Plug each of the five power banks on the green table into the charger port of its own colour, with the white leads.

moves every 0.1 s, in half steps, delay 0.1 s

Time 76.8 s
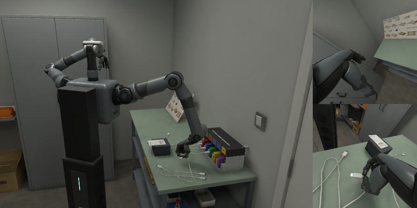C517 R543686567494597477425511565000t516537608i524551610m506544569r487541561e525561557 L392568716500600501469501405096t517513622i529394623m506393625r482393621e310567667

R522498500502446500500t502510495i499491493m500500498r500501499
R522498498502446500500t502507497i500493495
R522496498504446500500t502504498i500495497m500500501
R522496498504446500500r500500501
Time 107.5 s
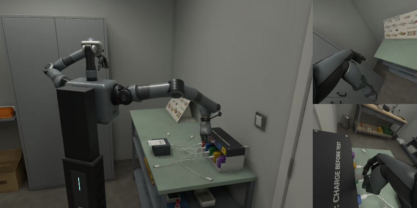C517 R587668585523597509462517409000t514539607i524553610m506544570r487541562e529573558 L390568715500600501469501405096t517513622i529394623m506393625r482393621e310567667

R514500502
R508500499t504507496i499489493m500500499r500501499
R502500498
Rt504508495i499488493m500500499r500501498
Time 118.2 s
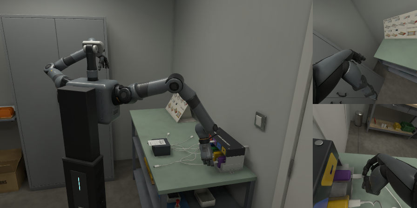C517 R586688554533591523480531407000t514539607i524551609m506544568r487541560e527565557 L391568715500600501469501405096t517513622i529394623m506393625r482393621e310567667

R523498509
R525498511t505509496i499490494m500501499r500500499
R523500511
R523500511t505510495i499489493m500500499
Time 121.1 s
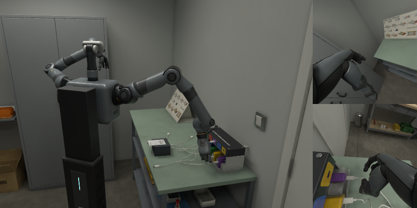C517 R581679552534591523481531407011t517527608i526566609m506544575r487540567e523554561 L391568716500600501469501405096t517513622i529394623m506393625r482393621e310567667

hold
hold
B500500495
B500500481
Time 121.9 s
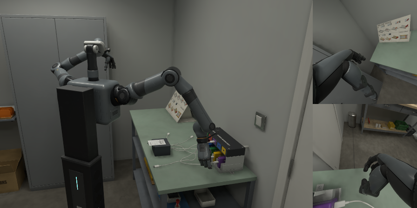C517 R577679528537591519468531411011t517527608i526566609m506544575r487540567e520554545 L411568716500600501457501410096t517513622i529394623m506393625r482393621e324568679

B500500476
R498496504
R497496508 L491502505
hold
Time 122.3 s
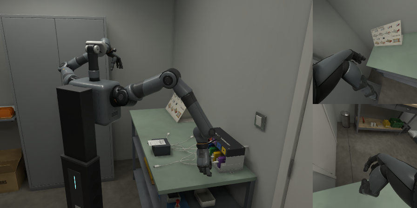C517 R574679521537591517464531412011t517527608i526566609m506544575r487540567e518554539 L417568715500600501453501412096t517513622i529394623m506393625r482393621e328567682

hold
hold
L502498498
hold
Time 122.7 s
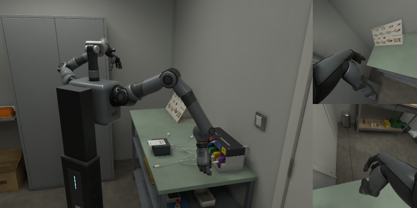C517 R575679521537591517464531412011t517527608i526566609m506544575r487540567e519554540 L417568715500600501453501412096t517513622i529394623m506393625r482393621e328567682

hold
hold
hold
R489502509500514500500
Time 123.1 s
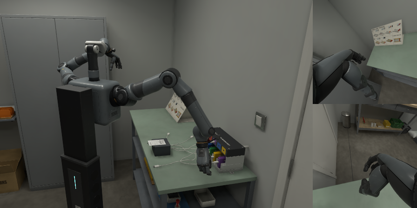C517 R575679521537591517464531412011t517527608i526566609m506544575r487540567e519554540 L416568716500600501453501412096t517513622i529394623m506393625r482393621e328567682

R474504517498532500500
R461506528496548502500
R452508537498558504500
R445510542498564504500
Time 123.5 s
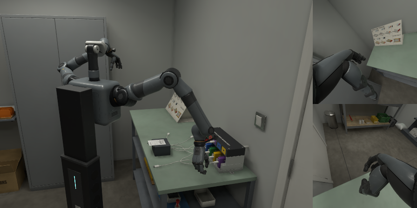C517 R567680526540592503438529428011t517527608i526566609m506544575r487540567e519555541 L417568715500600501453501412096t517513622i529394623m506393625r482393621e328567682

R447510542498566504500
R449508541498566504500
R447510538498566504500
R447510538498566504500
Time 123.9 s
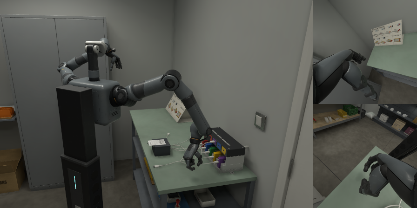C517 R555682534534592482410527465011t517527608i526566609m506544575r487540567e520558540 L417568715500600501453501412096t517513622i529394623m506393625r482393621e328567682

R447510540500568504500
R449508541500568504500
R449510539500566504500
R449510539502566504500
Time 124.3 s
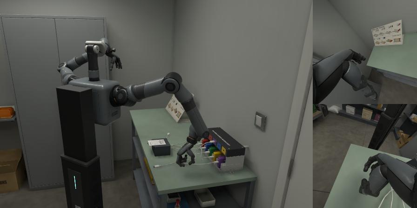C517 R543684542519593467404524513011t517527608i526566609m506544575r487540567e521561538 L416568715500600501453501412096t517513622i529394623m506393625r482393621e328567682

R450510537502566504500
R450508537502566504500
R450508537504566504500
R450508537504566502500
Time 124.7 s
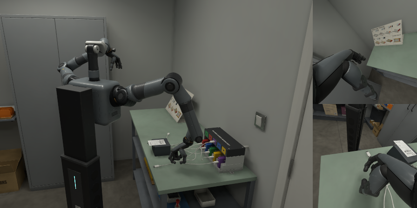C517 R533686549501593463418522553011t517527608i526566609m506544575r487540567e521560538 L417568715500600501453501412096t517513622i529394623m506393625r482393621e328567682

R450510537504566502500
R450510535504566502500
R450510533504564502500
R452508533504562502500
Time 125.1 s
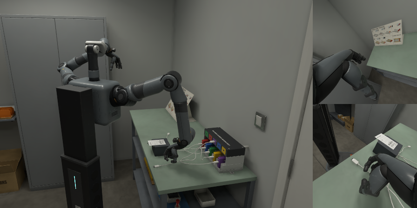C517 R520689558480594471458518589011t517527608i526566609m506544575r487540567e519557538 L417568715500600501453501412096t517513622i529394623m506393625r482393621e328567682

R457508529504558500500
R463512524504550500500
R470518519502540500500
R481524512502524500500
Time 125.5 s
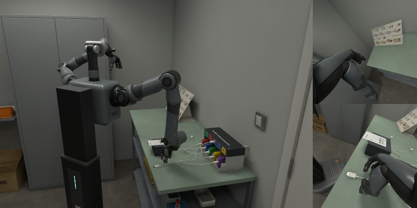C517 R511691564470594483494516599011t517527608i526566609m506544575r487540567e518557536 L416568715500600501453501412096t517513622i529394623m506393625r482393621e328567682

R491524505502512500500
R498516502
hold
hold
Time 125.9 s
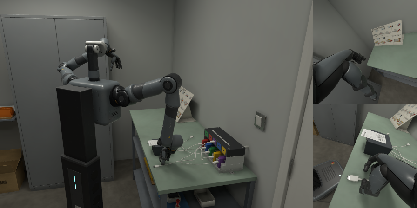C517 R510695565469594485499515599011t517527608i526566609m506544575r487540567e519560535 L417568715500600501453501412096t517513622i529394623m506393625r482393621e328567682

hold
hold
R494514501500498500500
R490526501500496500500
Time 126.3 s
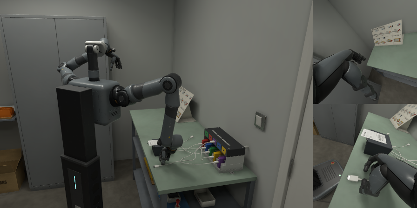C517 R509695565469594485499515599011t517527608i526566609m506544575r487540567e519560535 L416568715500600501453501412096t517513622i529394623m506393625r482393621e328567682

R492528499
R498522498
R500512500
R500504500
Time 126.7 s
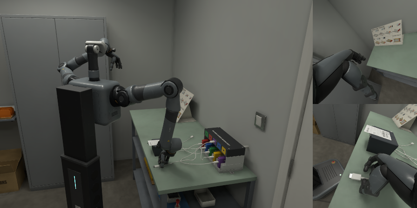C517 R508700565469594485497515599011t517527608i526565608m506544575r487540567e521565533 L417568715500600501453501412096t517513622i529394623m506393625r482393621e328567682

hold
hold
Rt500502500i500498501
Rt500504500i500496501
hold
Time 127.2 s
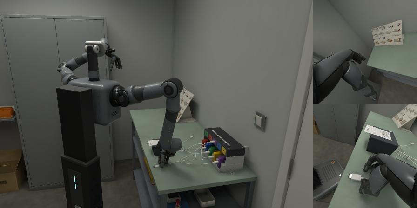C517 R508700565469594485497515599009t517528608i526564608m506544575r487540567e521566533 L416568715500600501453501412096t517513622i529394623m506393625r482393621e328567682

Rt500503500i499495500
Rt500502500i499495500
Rt500502500i500495500
Rt500503500i500496501
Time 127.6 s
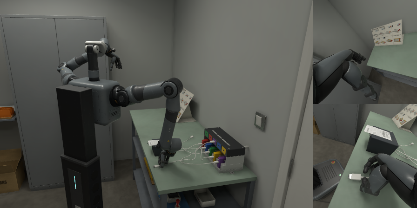C517 R508700565469594485497515599003t517532608i525558608m506544575r487540567e521566533 L416568715500600501453501412096t517513622i529394623m506393625r482393621e328567682

Rt500503500i500496501
Rt500504499i500496500
Rt500504500i500495500
Rt500504500
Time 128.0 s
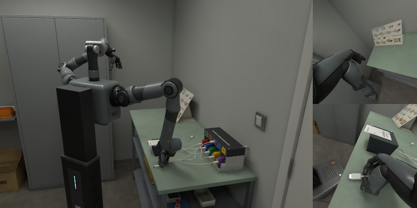C517 R508700565469594485497515599000t517536608i524553609m506544575r487540567e521566533 L416568715500600501453501412096t517513622i529394623m506393625r482393621e328567682

Rt500501500i500500501
Rt501504498i500496498m500500499r500500499
Rm500500498r500500498
R500500500m500500497
